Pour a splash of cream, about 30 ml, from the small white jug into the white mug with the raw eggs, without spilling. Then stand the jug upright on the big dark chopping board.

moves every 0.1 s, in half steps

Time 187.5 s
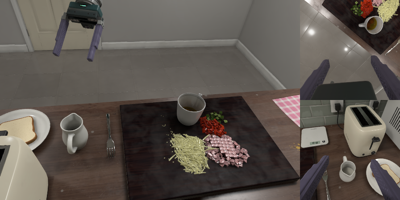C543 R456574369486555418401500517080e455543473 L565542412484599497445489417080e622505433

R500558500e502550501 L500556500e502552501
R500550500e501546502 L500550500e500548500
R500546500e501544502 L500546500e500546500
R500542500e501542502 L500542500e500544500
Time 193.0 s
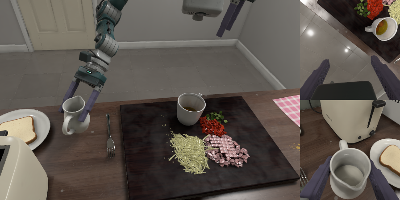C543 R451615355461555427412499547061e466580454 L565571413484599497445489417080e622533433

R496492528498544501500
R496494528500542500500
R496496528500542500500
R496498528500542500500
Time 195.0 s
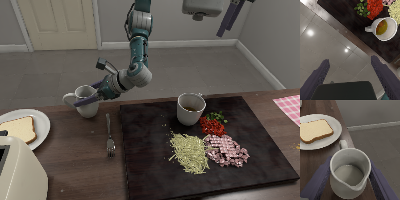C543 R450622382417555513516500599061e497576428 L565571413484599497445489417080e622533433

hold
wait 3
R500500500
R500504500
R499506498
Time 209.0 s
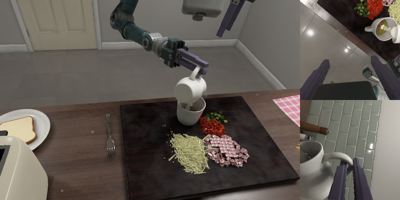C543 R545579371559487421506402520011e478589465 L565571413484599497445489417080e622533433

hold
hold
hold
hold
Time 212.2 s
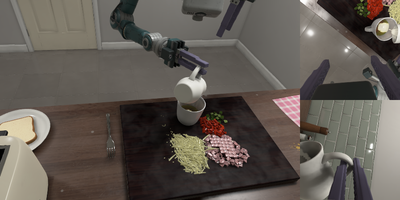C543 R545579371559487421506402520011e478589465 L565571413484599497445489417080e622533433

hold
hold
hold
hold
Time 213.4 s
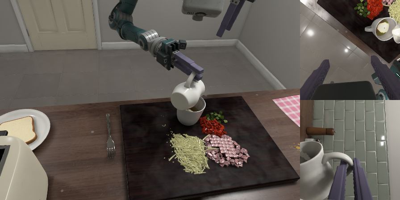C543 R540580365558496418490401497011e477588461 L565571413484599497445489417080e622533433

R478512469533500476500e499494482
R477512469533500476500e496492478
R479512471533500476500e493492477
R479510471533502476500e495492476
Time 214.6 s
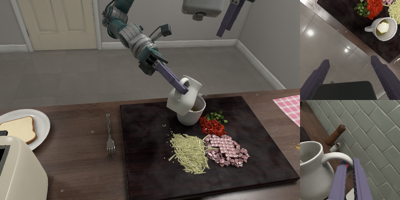C543 R528583351562521424446441440011e473582448 L565571412484599497445489417080e622533433

R472498489532504474500e492490488
R470500490533506476500e493490490
R469504492533506476500
R465508495532508474500
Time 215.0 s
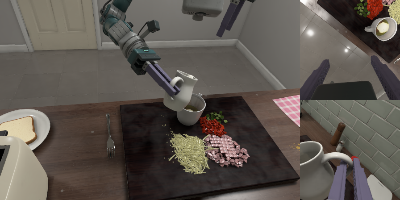C543 R522584349563526427436466431011e471580446 L565571412484599497445489417080e622533433

R462510499530510475500
R459514502530512475500
R454520505530512475500
R448526509528516473500
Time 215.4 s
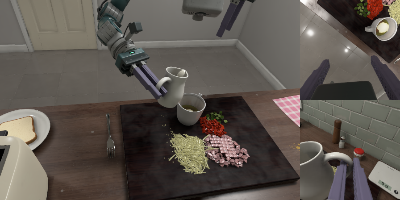C543 R513587350563530428427492433011e469579447 L565571413484599497445489417080e622533433

R443532512526518474500
R434548517524522474500
R427564521519522480500
R431582522511520488500
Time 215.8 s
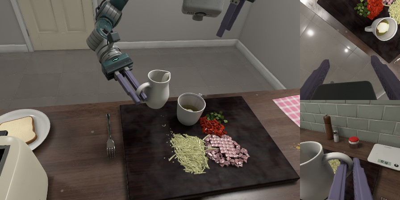C543 R500597354557531424418513444011e467580454 L565571413484599497445489417080e622533433

R442592517507516494500
R462590511
R477580507
R488566501
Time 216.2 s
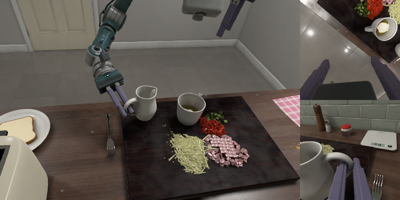C543 R493612356553531421416515448011e471584457 L565571413484599497445489417080e622533433

R496552501
R500528500
R500510500
hold
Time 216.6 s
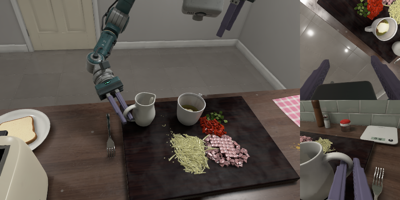C543 R493620356553531421416515449011e474585455 L565571413484599497445489417080e622533433

hold
hold
hold
hold
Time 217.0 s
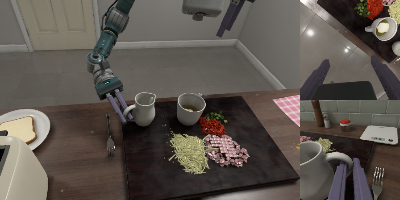C543 R493620356553531421416515449011e474585455 L565571413484599497445489417080e622533433

hold
hold
hold
hold
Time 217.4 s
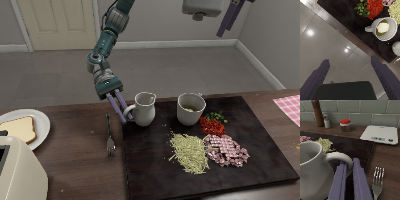C543 R493620356553531421416515449011e474585455 L565571413484599497445489417080e622533433

hold
hold
hold
hold
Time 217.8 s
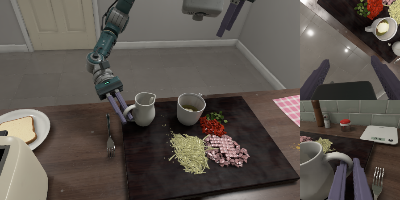C543 R493620356553531421416515449011e474585455 L565571413484599497445489417080e622533433

hold
hold
hold
hold
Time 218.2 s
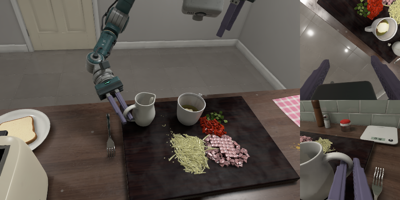C543 R493620356553531421416515449011e474585455 L565571413484599497445489417080e622533433

hold
hold
hold
hold
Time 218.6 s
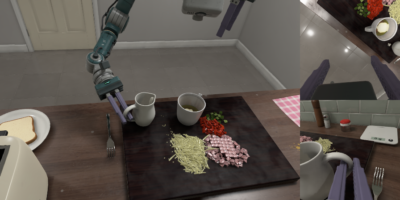C543 R493620356553531421416515449011e474585455 L565571413484599497445489417080e622533433

hold
hold
hold
hold
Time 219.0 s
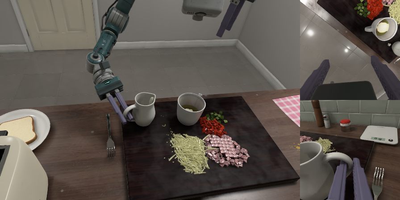C543 R493620356553531421416515449011e474585455 L565571413484599497445489417080e622533433

hold
hold
hold
hold
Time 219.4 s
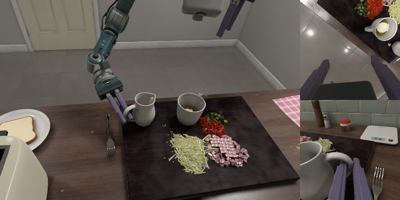C543 R493620356553531421416515449011e474585455 L565571413484599497445489417080e622533433

hold
hold
hold
hold
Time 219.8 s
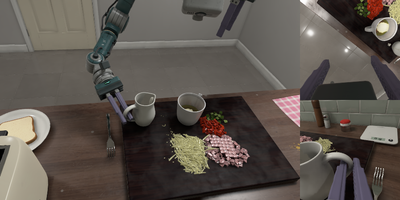C543 R493620356553531421416515449011e474585455 L565571413484599497445489417080e622533433

hold
hold
hold
hold
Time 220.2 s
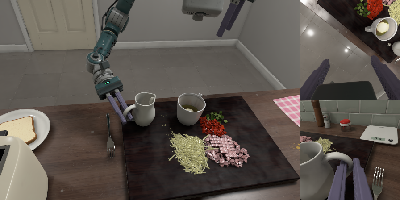C543 R493620356553531421416515449011e474585455 L565571413484599497445489417080e622533433

hold
hold
hold
hold
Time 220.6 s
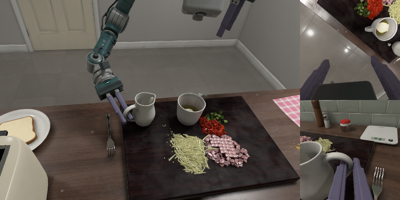C543 R493620356553531421416515449011e474585455 L565571413484599497445489417080e622533433

hold
hold
hold
hold
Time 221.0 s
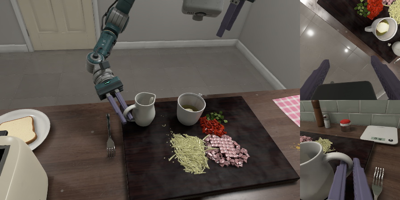C543 R493620356553531421416515449011e474585455 L565571413484599497445489417080e622533433

hold
hold
hold
hold
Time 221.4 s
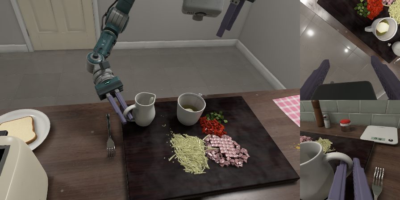C543 R493620356553531421416515449011e474585455 L565571413484599497445489417080e622533433

hold
hold
hold
R500502500499500498500
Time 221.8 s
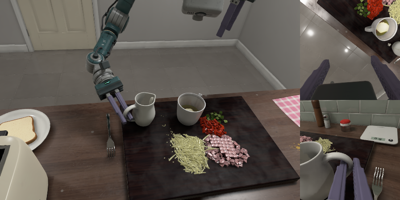C543 R493620356553531421416515448011e474585455 L565571413484599497445489417080e622533433

R500504500
R500506500
R500506500
R500508500
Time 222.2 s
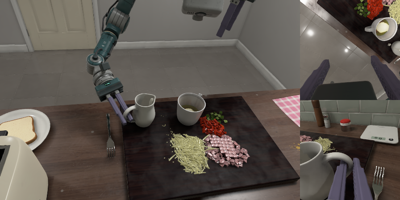C543 R493621356554531421416515448011e475585454 L565571413484599497445489417080e622533433

R500508500
R500508500
R500508500
R499508498
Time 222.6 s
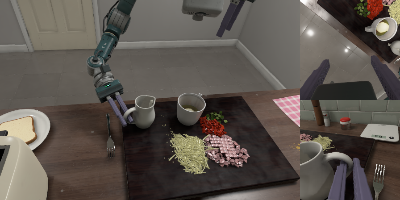C543 R493623356554531421416515448011e476585454 L565571413484599497445489417080e622533433

R499506498
R498508501
R500498500
hold
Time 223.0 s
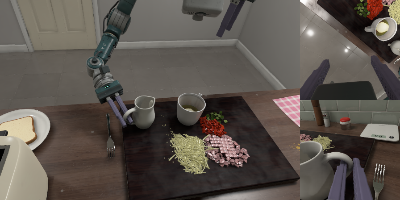C543 R493623356554531421416515449011e476585453 L565571412484599497445489417080e622533433

R500498500500500500500
hold
hold
hold
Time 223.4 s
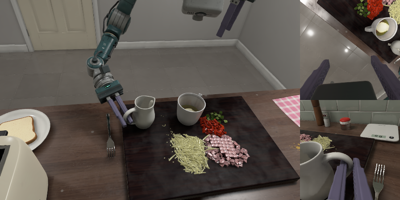C543 R493623356554530421416515448011e476585453 L565571413484599497445489417080e622533433

hold
hold
hold
R500500500500500500520
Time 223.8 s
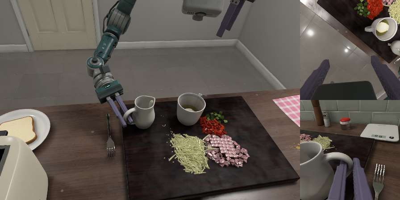C543 R493623356554530421416515448011e476585453 L565571413484599497445489417080e622533433

hold
hold
hold
hold
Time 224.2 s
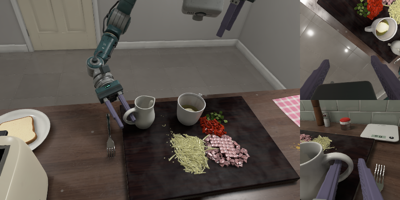C543 R493623356554530421416515448031e476585453 L565571412484599497445489417080e622533433

hold
R497498505
R487492518
R475486534
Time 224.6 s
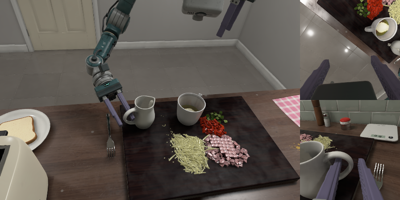C543 R491622358554530421416515449031e475585455 L565571412484599497445489417080e622533433

R463480552
R459468558
R457442558
R463420550498500501540
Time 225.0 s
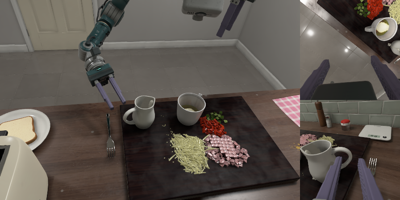C543 R483614370553531421416515449031e468584467 L565571412484599497445489417080e622533433

R471410542500500500540
R482422530499500498540
R490452515499500498540
R497482505498500499536
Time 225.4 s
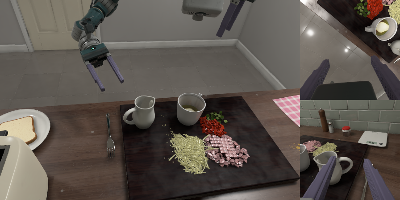C543 R480601375553531421415515449057e461578476 L565571412484599497445489417080e622533433

hold
hold
hold
hold
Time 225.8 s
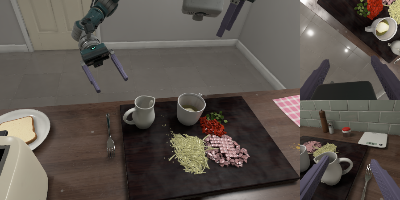C543 R480601375553530421416515449080e461578476 L565571412484599497445489417080e622533433

hold
hold
hold
hold
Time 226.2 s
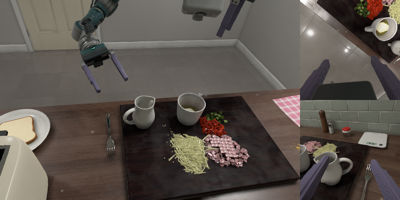C543 R480601375553530421416515449080e461578476 L565571412484599497445489417080e622533433

hold
hold
hold
hold
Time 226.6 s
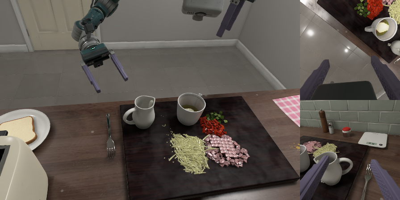C543 R480601375553530421416515449080e461578476 L565571412484599497445489417080e622533433

hold
hold
hold
hold
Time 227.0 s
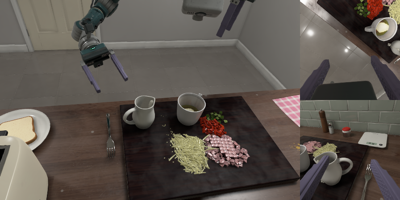C543 R480601375553530421416515449080e461578476 L565571412484599497445489417080e622533433

hold
hold
hold
hold
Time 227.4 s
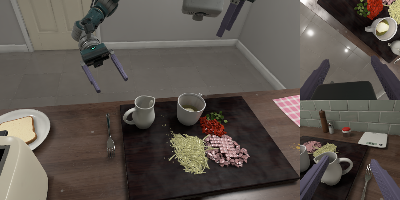C543 R480601375553530421416515449080e461578476 L565571412484599497445489417080e622533433

hold
hold
hold
hold
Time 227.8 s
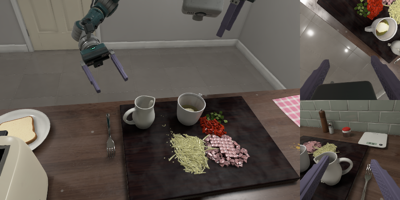C543 R480601375553530421416515449080e461578476 L565571412484599497445489417080e622533433

hold
hold
hold
hold
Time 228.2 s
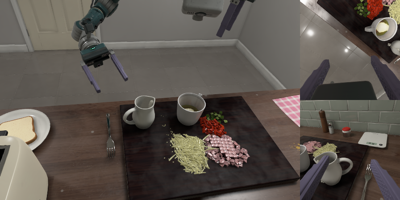C543 R480601375553530421416515449080e461578476 L565571412484599497445489417080e622533433

hold
hold
hold
hold
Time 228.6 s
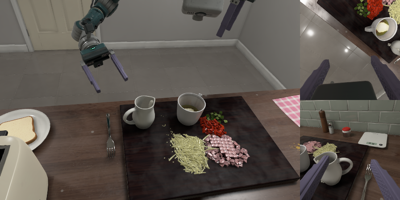C543 R480601375553530421416515449080e461578476 L565571412484599497445489417080e622533433

hold
hold
hold
hold
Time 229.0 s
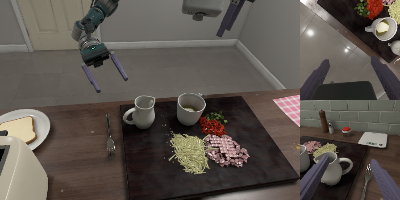C543 R480601375553530421416515449080e461578476 L565571412484599497445489417080e622533433

hold
hold
hold
hold
